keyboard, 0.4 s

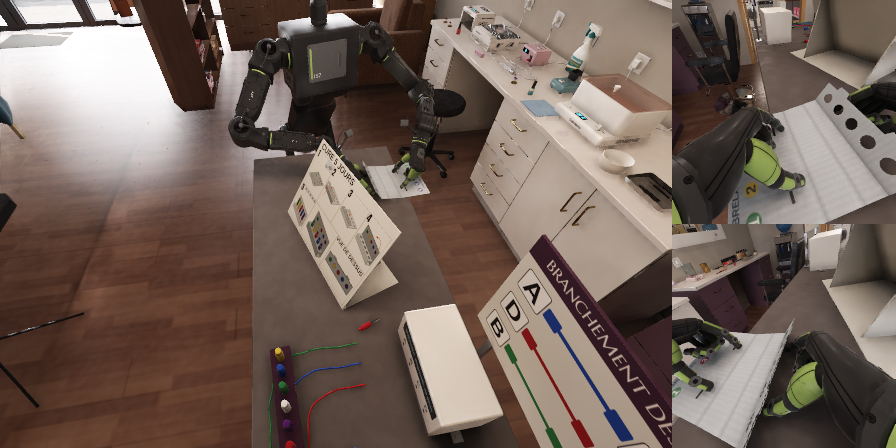R 127 830 906, 71 69 16, 22 0 -98, 63, tips 15 -6 124, 15 100 125, 6 44 74, -10 40 66, -21 39 59. L 248 827 935, -54 83 -13, -23 0 97, 52, tips 17 0 124, 16 -91 125, 6 -44 74, -10 -40 66, -21 -39 60. Base. Camera 842, 0 76 65, 100 0 0

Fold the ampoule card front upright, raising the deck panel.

R> a1 f1 x1 L> x15 thumb -4 -3 -1 index -2 -1 0
